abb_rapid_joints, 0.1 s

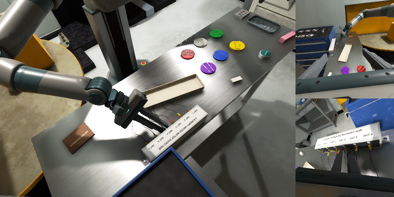R joints 76 63 -93 104 -119 27 72, 722 -313 31, 66 40 -64, -7 -81 -58, 15. L joints 59 32 -17 85 -70 96 -42, 646 162 293, -6 -92 -38, -100 4 5, 128. Torso joints 676. Camera 900 -472 600, -46 30 -84, 67 74 -10
T_ROB_R: MoveAbsJ [75.8,63.4,-93.2,103.8,-119.0,27.4,72.2], vmax, fine, tool0;
T_ROB_R: g_MoveTo 15.4;
T_ROB_L: MoveAbsJ [58.8,31.6,-17.5,85.5,-69.7,96.1,-41.8], vmax, fine, tool0;
T_ROB_L: g_MoveTo 128.0;
Set_torso [676.1];

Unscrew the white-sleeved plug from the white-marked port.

T_ROB_R: MoveAbsJ [73.4,65.2,-94.8,99.9,-98.0,12.3,57.5], vmax, fine, tool0;
T_ROB_L: MoveAbsJ [58.8,31.6,-17.5,85.4,-69.7,96.1,-41.9], vmax, fine, tool0;
